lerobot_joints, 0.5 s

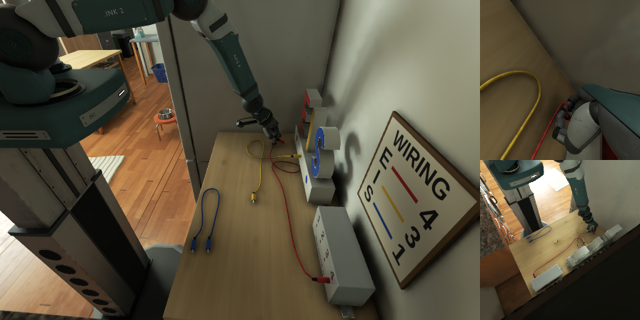R joints -32 74 80 -11 -46, 607 323 15, 35 -29 -89, 38 91 -15, 0, tips 16 43 107, 19 51 108, 7 45 63. Torso joints 869. Base. Camera 503 -454 541, -5 78 -62, 100 5 -3
{"j1.pos": -31.8, "j2.pos": 74.3, "j3.pos": 80.3, "j4.pos": -11.4, "j5.pos": -46.4, "grip.pos": 0, "thumb_x.pos": 15.5, "thumb_y.pos": 42.8, "thumb_z.pos": 106.8, "index_x.pos": 19.3, "index_y.pos": 50.9, "index_z.pos": 108.3, "middle_x.pos": 6.6, "middle_y.pos": 44.9, "middle_z.pos": 62.7, "t1.pos": 868.9, "forward.pos": 0.0, "left.pos": 0.0, "turn_left.pos": 0.0}

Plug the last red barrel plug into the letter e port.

{"j1.pos": -32.1, "j2.pos": 74.7, "j3.pos": 87.2, "j4.pos": -24.7, "j5.pos": -36.6, "grip.pos": 0, "thumb_x.pos": 21.5, "thumb_y.pos": 63.7, "thumb_z.pos": 91.0, "index_x.pos": 24.7, "index_y.pos": 29.9, "index_z.pos": 90.4, "middle_x.pos": 6.6, "middle_y.pos": 44.9, "middle_z.pos": 62.6, "t1.pos": 869.0, "forward.pos": 0.0, "left.pos": 0.0, "turn_left.pos": 0.0}
